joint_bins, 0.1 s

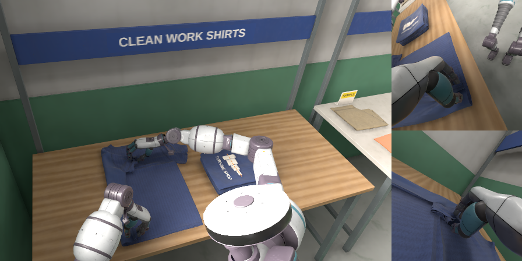R joints 99 68 -68 90 113 -26 -36, 878 -390 37, 39 27 -88, 72 50 48, 26, tips 21 35 153, 30 81 155, 6 81 155. L joints 104 28 -65 112 89 -96 -40, 598 -19 40, 16 27 -95, 48 82 31, 26, tips 21 -35 153, 30 -81 154, 6 -81 155. Torso joints 281. Base. Camera 49 607 1262, 34 -70 -62, -87 -49 8

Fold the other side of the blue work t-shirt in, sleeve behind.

129 128 127 128 127 127 129 52 128 128 128 128 128 128 128 128 128 127 128 129 128 128 129 128 53 128 128 128 128 128 128 128 128 128 128 128 128 128
